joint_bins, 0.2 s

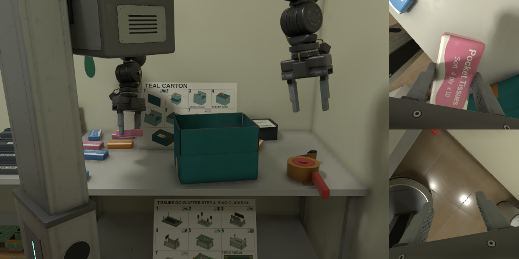R joints 106 47 -125 130 -76 -10 -18, 398 -371 317, 3 -19 -98, 14 -97 19, 63. L joints 67 48 -114 125 -52 -18 63, 260 234 151, -23 -25 -94, 97 -9 -21, 52. Torso joints 930. Base. Camera -384 -771 517, 66 69 -30, 72 -69 -1

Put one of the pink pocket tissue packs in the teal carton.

127 128 128 128 128 127 128 146 154 97 131 122 109 158 127 87 129 128 128 128
